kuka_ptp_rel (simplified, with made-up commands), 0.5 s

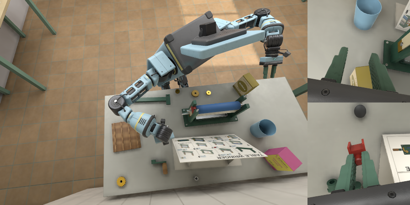R joints 108 89 -75 115 -84 96 47, 381 -469 983, 0 5 -100, 35 94 4, 11. L joints 136 81 -89 131 -93 58 25, 479 283 1126, 66 -38 -64, -50 -87 0, 36. Torso joints 417. Base. Camera 473 -591 1962, -31 21 -93, 59 81 -2

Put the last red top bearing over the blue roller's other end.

R: PTP_REL {A1 12.07, A2 -13.66, A3 -2.95, A4 2.63, A5 7.95, A6 4.73, A7 18.18}
R: GRIP(7.6)
L: PTP_REL {A1 -0.17, A2 0.04, A3 -0.14, A4 0.03, A5 -0.14, A6 -0.16, A7 -0.01}
SET_torso({t1 1.0})
